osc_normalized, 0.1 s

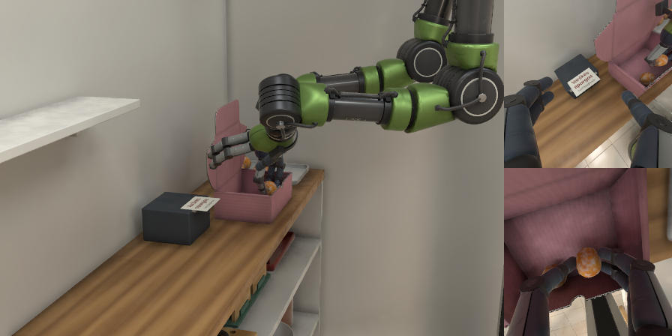R 508 -36 47, 6 -14 -99, -21 -97 12, 28, tips 0 -23 145, 12 22 147, -12 22 146. L 503 223 180, 72 -37 -59, -61 -74 -28, 101, tips 0 59 146, 12 -58 146, -12 -58 146. Base. Camera 124 1448 534, 26 -92 -28, -96 -27 -1

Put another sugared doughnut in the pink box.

[0.005, -0.003, -0.012, 0.000, 0.000, 0.000, 0.54, 0.000, -0.014, -0.003, 0.000, 0.018, -0.005, 0.000, 0.012, 0.002, 0.000, 0.000, 0.000, 0.000, 0.000, 0.000, -0.60, 0.000, 0.000, 0.000, 0.000, 0.000, 0.000, 0.000, 0.000, 0.000, 0.000, 0.000, 0.000]
